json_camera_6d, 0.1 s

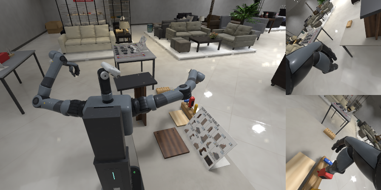R 445 -48 1440, 2 82 57, -28 -54 79, 64, tips 17 6 124, 27 87 125, 6 87 125, -16 87 121. L -581 -177 1266, 2 84 55, -52 48 -71, 10, tips 17 -33 124, 25 -60 124, 6 -60 124, -14 -61 121. Base. Camera 1799, -1 -83 -56
{"right": {"position": [0.445, -0.048, 1.440], "rotation": [-0.960, 0.172, -0.219, -0.278, -0.541, 0.794], "gripper": 0.064, "thumb": [0.017, 0.006, 0.124], "index": [0.027, 0.087, 0.125], "middle": [0.006, 0.087, 0.125], "ring": [-0.016, 0.087, 0.121]}, "left": {"position": [-0.581, -0.177, 1.266], "rotation": [0.852, 0.271, -0.448, -0.523, 0.475, -0.707], "gripper": 0.010, "thumb": [0.017, -0.033, 0.124], "index": [0.025, -0.060, 0.124], "middle": [0.006, -0.060, 0.124], "ring": [-0.014, -0.061, 0.121]}, "base": [0.000, 0.000, 0.000]}

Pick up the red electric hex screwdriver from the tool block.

{"right": {"position": [0.480, -0.027, 1.458], "rotation": [-0.971, 0.154, -0.180, -0.236, -0.549, 0.802], "gripper": 0.064, "thumb": [0.017, 0.006, 0.124], "index": [0.028, 0.087, 0.125], "middle": [0.006, 0.088, 0.125], "ring": [-0.016, 0.086, 0.121]}, "left": {"position": [-0.582, -0.177, 1.265], "rotation": [0.852, 0.272, -0.448, -0.523, 0.475, -0.708], "gripper": 0.010, "thumb": [0.017, -0.033, 0.124], "index": [0.024, -0.060, 0.124], "middle": [0.006, -0.060, 0.124], "ring": [-0.014, -0.060, 0.121]}, "base": [0.000, 0.000, 0.000]}
